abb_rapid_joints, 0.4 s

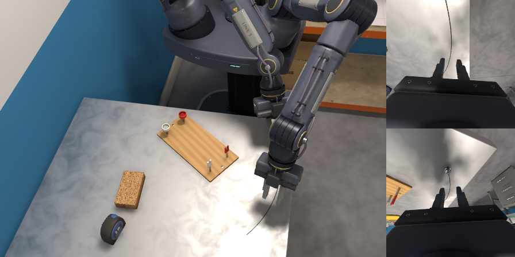R joints -60 70 -5 85 -47 24 66, 403 265 851, 40 25 -88, -52 85 0, 28. L joints 26 50 21 80 -47 41 9, 606 307 850, 27 -4 -96, 13 99 0, 28. Torso joints 520. Camera 1149 402 1879, -53 -30 -79, -37 92 -10
T_ROB_R: MoveAbsJ [-60.0,69.6,-5.4,84.5,-47.1,24.0,65.9], vmax, fine, tool0;
T_ROB_R: g_MoveTo 28.2;
T_ROB_L: MoveAbsJ [25.6,49.5,21.3,80.5,-47.1,40.6,9.0], vmax, fine, tool0;
T_ROB_L: g_MoveTo 28.3;
Set_torso [519.8];

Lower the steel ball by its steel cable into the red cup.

T_ROB_R: MoveAbsJ [-60.2,71.9,-6.5,83.7,-47.4,22.3,66.8], vmax, fine, tool0;
T_ROB_R: g_MoveTo 17.2;
T_ROB_L: MoveAbsJ [25.3,51.7,20.1,80.0,-47.9,38.8,9.6], vmax, fine, tool0;
T_ROB_L: g_MoveTo 17.3;
